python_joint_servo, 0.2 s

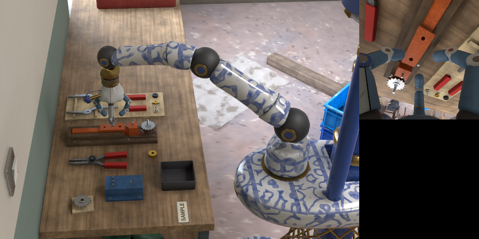R joints 23 53 1 51 -1 76 70, 628 -231 81, 0 1 -100, -4 -100 -1, 51, tips 0 -35 139, 28 17 135, -28 17 135. Torso joints 503. Base. Camera 545 1408 1375, -7 -78 -62, -100 8 1
arm.servo_j([0.401, 0.928, 0.026, 0.890, -0.012, 1.326, 1.225])
arm.gripper.move(0.051)
arm.move_thumb(0.000, -0.035, 0.139)
arm.move_index(0.028, 0.017, 0.135)
arm.move_middle(-0.028, 0.017, 0.135)
torso.move(0.503)
base.move(0.000, 0.000, 0.000)

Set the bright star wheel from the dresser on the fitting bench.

arm.servo_j([0.406, 0.830, 0.007, 1.037, 0.005, 1.276, 1.292])
arm.gripper.move(0.030)
arm.move_thumb(0.000, -0.023, 0.133)
arm.move_index(0.019, 0.011, 0.133)
arm.move_middle(-0.019, 0.011, 0.133)
